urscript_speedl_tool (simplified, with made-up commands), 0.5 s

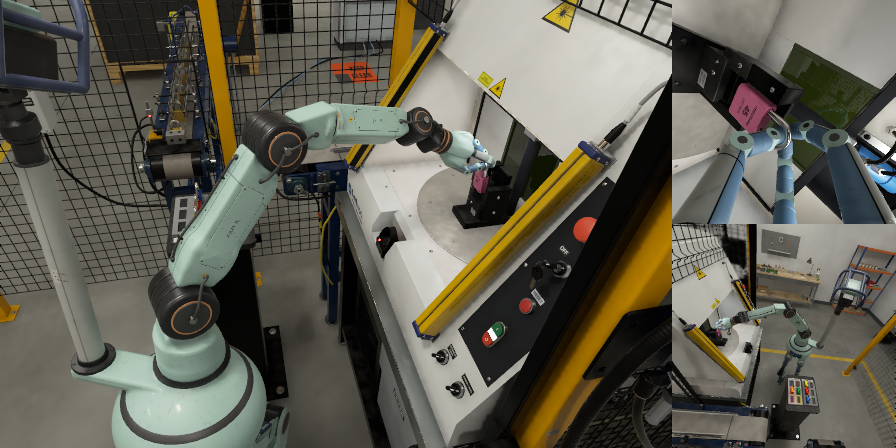R 398 615 982, 85 50 19, 49 -87 10, 1, tips 0 -3 145, 9 7 145, -9 7 145. Base. Camera 929, 1 64 77, 100 -2 0

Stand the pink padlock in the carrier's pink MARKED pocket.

speedl(in_tool([0.040, -0.113, -0.192, 0.17, 0.00, 0.01]), a=5)
rq_move(255)
set_thumb([0.000, 0.000, 0.000])
set_index([0.000, 0.000, 0.000])
set_middle([0.000, 0.000, 0.000])
set_base([0.000, 0.000, 0.000])
